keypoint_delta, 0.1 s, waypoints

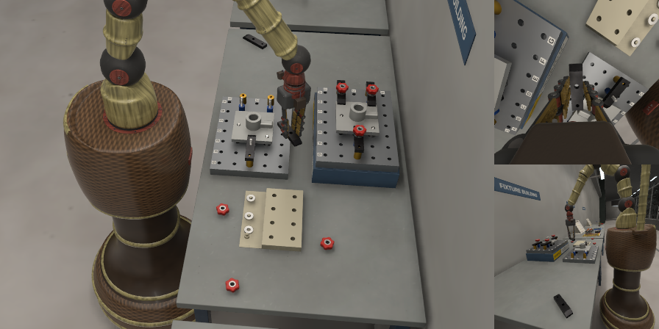R 135 1280 1296, 0 100 -1, -89 0 -46, 28. Base. Camera 1427, 0 74 67, 100 0 0

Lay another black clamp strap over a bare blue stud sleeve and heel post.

R483495562492499492504499513 B500499500
